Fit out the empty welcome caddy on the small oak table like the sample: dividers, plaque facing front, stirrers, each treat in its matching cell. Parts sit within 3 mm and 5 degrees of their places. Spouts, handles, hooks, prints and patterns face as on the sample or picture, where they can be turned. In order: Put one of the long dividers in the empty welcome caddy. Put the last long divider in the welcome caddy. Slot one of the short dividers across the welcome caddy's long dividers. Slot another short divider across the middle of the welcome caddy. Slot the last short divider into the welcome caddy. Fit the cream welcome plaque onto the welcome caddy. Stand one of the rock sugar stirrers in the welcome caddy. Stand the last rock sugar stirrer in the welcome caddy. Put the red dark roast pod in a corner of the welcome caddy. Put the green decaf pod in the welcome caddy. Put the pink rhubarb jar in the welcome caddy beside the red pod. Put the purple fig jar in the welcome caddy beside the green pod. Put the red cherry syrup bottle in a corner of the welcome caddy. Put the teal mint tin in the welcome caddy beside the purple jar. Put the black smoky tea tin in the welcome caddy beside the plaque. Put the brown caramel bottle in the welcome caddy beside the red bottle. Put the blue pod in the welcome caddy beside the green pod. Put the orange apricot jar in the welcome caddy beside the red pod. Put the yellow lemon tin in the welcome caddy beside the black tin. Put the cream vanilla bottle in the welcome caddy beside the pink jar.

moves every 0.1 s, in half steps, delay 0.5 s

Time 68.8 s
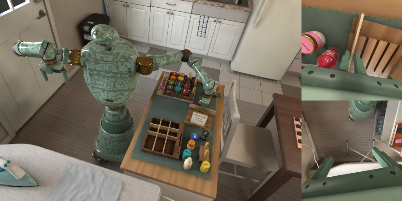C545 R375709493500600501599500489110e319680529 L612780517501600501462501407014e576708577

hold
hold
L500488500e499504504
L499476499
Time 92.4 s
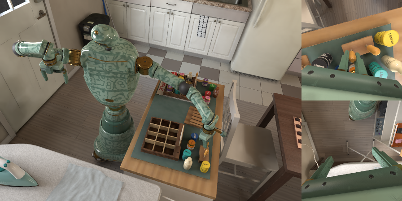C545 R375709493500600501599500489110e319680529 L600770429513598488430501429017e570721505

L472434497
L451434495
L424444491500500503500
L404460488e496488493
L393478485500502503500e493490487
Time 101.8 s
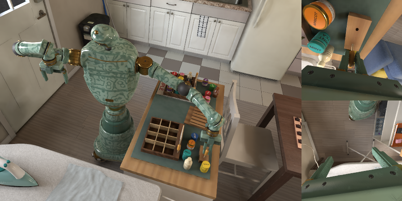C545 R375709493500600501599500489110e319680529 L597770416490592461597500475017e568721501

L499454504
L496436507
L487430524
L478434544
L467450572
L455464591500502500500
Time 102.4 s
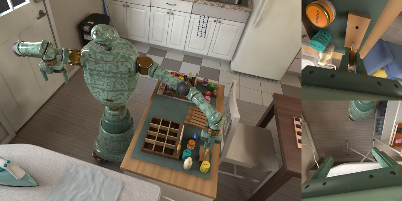C545 R375709492500600501599500489110e319680529 L597765416490592461597500475017e569719502

L447480606500502500500
L441492611
L441504611500500503500e514454623
L442514610
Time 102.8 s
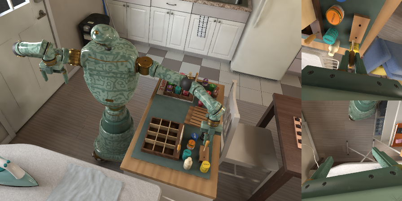C545 R375709492500600501599500489110e319680529 L592752425492592461597499476017e576715515

L448522604
L452530594501500501500
L464536572
L475540549
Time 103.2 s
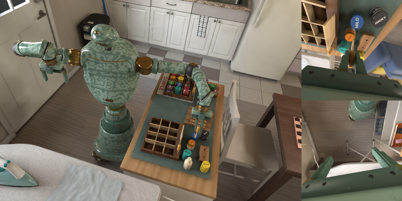C545 R375709493500600501599500489110e319680529 L581749447493591460597497476017e582705542

L487534524500502500500
L496526507
L499514501
hold
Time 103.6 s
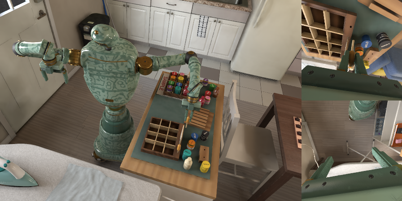C545 R375709493500600501599500489110e319680529 L571755466492591459597498476017e580698561

hold
hold
L503500500501500501500
L504502501
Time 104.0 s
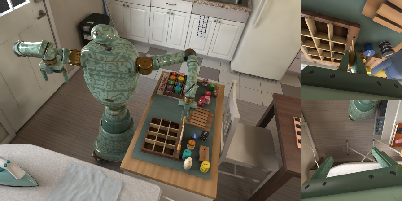C545 R375709493500600501599500489110e319680529 L569761469492591460597498475017e579698563

L504506501504500501500
L504506501
L501508501503500503500
L501510501
L501510501
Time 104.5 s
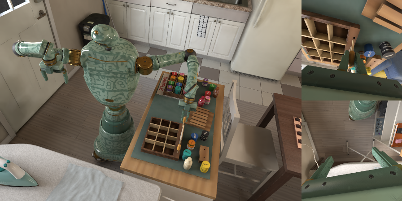C545 R375709493500600501599500489110e319680529 L569761470491591460597499475017e579698563

L500510500e501508499
L500506500e501508499
hold
hold
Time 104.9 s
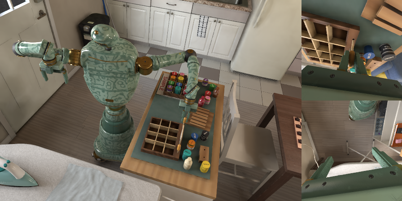C545 R375709493500600501599500489110e319680529 L570763470490592462597501475017e580698562

L499500501
L499502501500500500508
L500506500
L500512500
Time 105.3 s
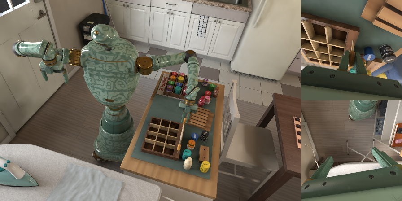C545 R375709493500600501599500489110e319680529 L570765470490592462597501475017e580700562

L501518501
L501518501
L499514501
L499508501
L500502500
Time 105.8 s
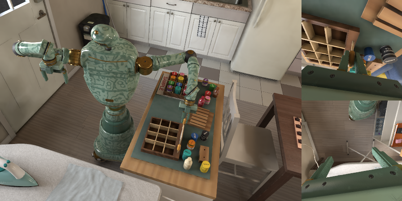C545 R375709493500600501599500489110e319680529 L570766470490592462597501475017e580700561

hold
hold
hold
L500500500500500500510
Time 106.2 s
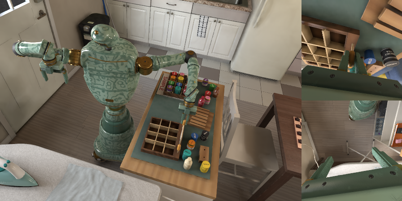C545 R375709493500600501599500489110e319680529 L570769470490592462597501475017e580700561

L500500500500500500504
L500500503500500500511
L500498503
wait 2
L500494500
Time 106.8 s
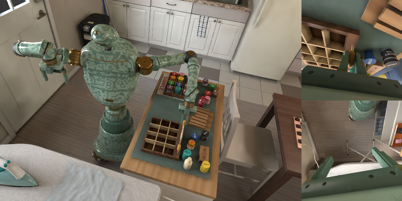C545 R375709493500600501599500489110e319680529 L570770470490592462597501475027e580700560

L500484500
L501466501
L503448506
L515444516501500499531e494492520
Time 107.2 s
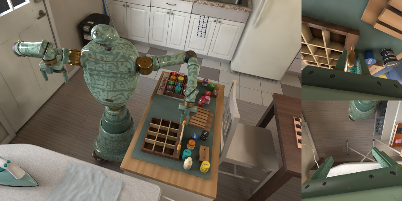C545 R375709493500600501599500489110e319680529 L570769470490592462597501475028e580700561

L532452533506500497500e491490531
L553466551509502497500e488490537
L571484570510504496500
L580496584511504494500
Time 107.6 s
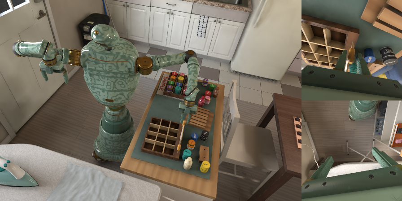C545 R375709493500600501599500489110e319680529 L570764470490592462597500475028e580698562

L582502593511502494500
L580504596511502494500e478496549
L577504598513504496500e480500542
L572502600514504494500e481500538
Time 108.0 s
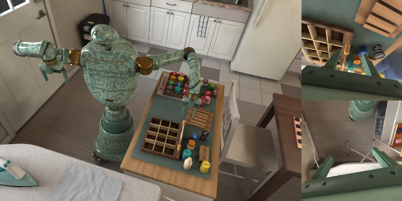C545 R375709493500600501599500489110e319680529 L579755478491594466597500474059e577696570

L571502604514504494500
L568504607514504494500
L565504607514502494500
L564502608513502493500
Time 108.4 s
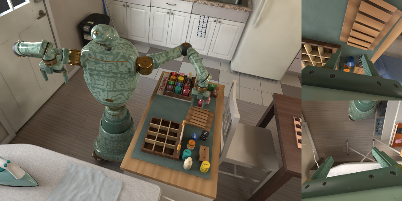C545 R375709493500600501599500489110e319680529 L596756498494596474596498472059e572695581

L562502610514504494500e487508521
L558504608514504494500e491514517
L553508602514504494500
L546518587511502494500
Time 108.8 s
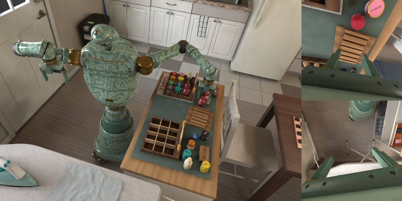C545 R375709493500600501599500489110e319680529 L611756521497599484595498469059e568695587

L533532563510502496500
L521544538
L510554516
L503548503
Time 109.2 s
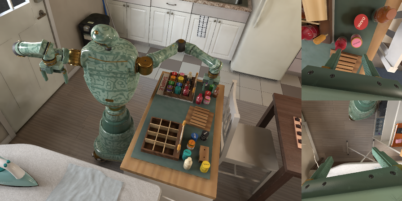C545 R375709493500600501599500489110e319680529 L624757544500600493594498466059e566697592

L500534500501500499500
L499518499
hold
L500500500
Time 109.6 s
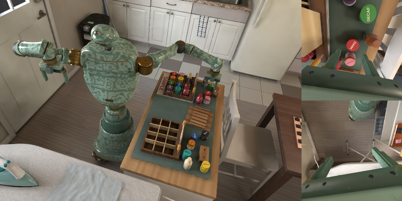C545 R375709493500600501599500489110e319680529 L630765556501600499593498465059e566702592

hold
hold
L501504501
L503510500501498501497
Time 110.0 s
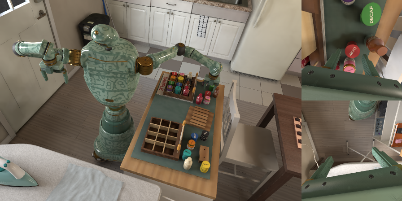C545 R375709493500600501599500489110e319680529 L630771556502600499593498464059e567705592

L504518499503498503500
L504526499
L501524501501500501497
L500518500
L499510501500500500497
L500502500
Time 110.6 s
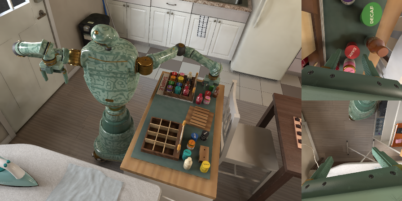C545 R375709493500600501599500489110e319680529 L630773556501600500594499465056e568705591

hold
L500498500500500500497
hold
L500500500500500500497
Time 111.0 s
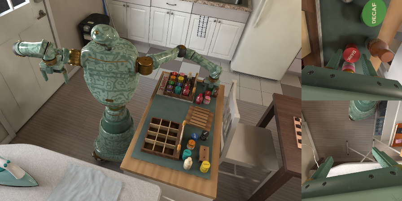C545 R375709493500600501599500489110e319680529 L630777556500600501594500465050e568708590

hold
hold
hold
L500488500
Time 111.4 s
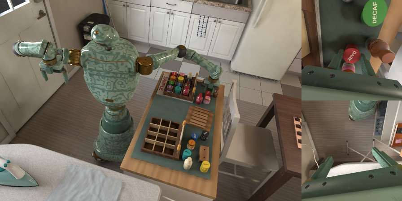C545 R375709493500600501599500489110e319680529 L630777556500600501594500465046e568707590

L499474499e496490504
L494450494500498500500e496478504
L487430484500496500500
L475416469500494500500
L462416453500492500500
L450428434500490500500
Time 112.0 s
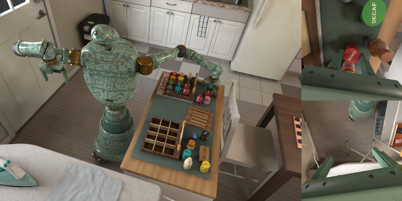C545 R376709493500600501599500489110e319680529 L630775556500600501594500465046e568706590

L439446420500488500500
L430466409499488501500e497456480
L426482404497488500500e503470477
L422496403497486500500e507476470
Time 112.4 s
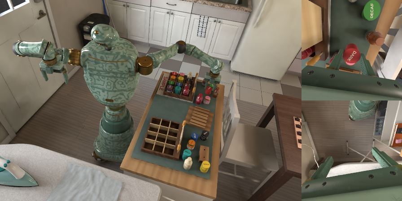C545 R375709493500600501599500489110e319680529 L626759549501600501595500469046e566695591

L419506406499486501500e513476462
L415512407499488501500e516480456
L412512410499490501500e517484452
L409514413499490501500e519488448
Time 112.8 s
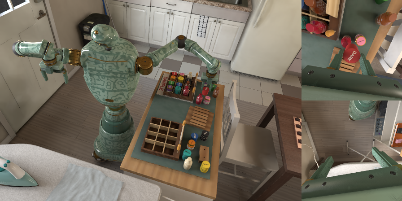C545 R375709493500600501599500489110e319680529 L612750531502600501597499478046e566686587

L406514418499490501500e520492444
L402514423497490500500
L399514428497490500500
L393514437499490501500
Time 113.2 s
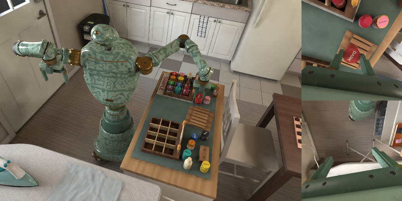C545 R375709493500600501599500489110e319680529 L594752511502600501599498487046e569681578

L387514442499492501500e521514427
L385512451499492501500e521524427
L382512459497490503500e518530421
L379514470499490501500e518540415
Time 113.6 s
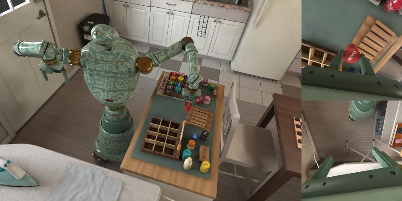C545 R375709493500600501599500489110e319680529 L574755495503600500600497494046e573679564

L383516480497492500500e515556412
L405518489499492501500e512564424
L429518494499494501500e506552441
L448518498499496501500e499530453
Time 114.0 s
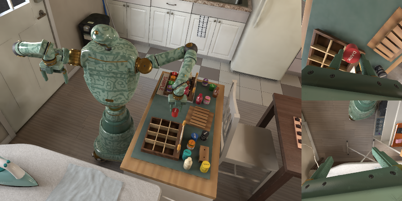C545 R375709493500600501599500489110e319680529 L550758484503600500600497501046e577682548

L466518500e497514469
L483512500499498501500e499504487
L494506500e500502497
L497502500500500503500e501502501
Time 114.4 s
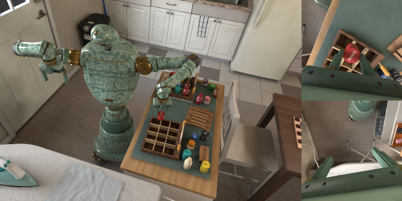C545 R375709493500600501599500489110e319680529 L530761481504600499600497506046e579693532

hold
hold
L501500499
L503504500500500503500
